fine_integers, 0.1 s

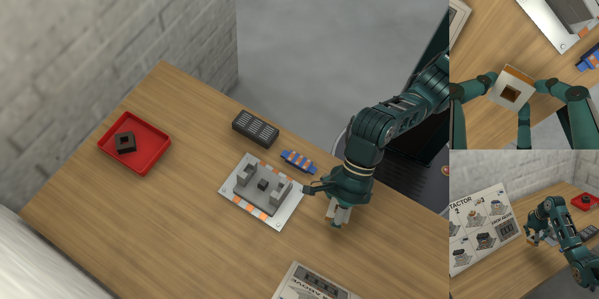R 565 -147 90, 1 -1 -100, -98 -18 -1, 49, tips 0 -50 152, 22 13 152, -20 12 151. Base. Camera 966 -164 1047, -37 -27 -89, -50 86 -5
56454,-14687,9007,24103,-20110,242,4874,0,-4963,15243,2171,1253,15161,-2019,1166,15113,0,0,0

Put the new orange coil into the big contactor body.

56703,-20042,10697,23310,-20878,343,3369,0,-3752,15052,1372,354,14761,-1532,673,14869,-3,0,-4
